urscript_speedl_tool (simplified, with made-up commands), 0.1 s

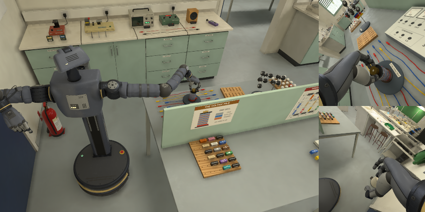R -656 879 714, 15 98 14, 67 0 -75, 40, tips 15 9 116, 15 85 117, 7 43 74, -10 40 66, -22 39 59. L 319 1110 1341, 0 100 0, -99 0 -13, 27, tips 17 -25 125, 24 -67 125, 6 -67 125, -10 -41 57, -22 -41 52. Base. Camera 1238, 2 70 71, 100 -3 0

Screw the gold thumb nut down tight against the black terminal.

right: speedl(in_tool([0.000, 0.000, 0.000, 0.00, 0.00, 0.00]), a=5)
right: rq_move(147)
right: set_thumb([0.000, 0.000, 0.000])
right: set_index([0.000, 0.000, 0.000])
right: set_middle([0.000, 0.000, 0.000])
right: set_ring([0.000, 0.000, 0.000])
right: set_little([0.000, 0.000, 0.000])
left: speedl(in_tool([-0.002, 0.003, 0.002, -0.03, -0.02, -1.83]), a=5)
left: rq_move(165)
left: set_thumb([-0.008, 0.015, 0.000])
left: set_index([-0.001, -0.012, -0.001])
left: set_middle([0.000, 0.000, 0.000])
left: set_ring([0.000, 0.001, 0.009])
left: set_little([0.004, 0.005, 0.019])
set_base([0.000, 0.000, 0.00])
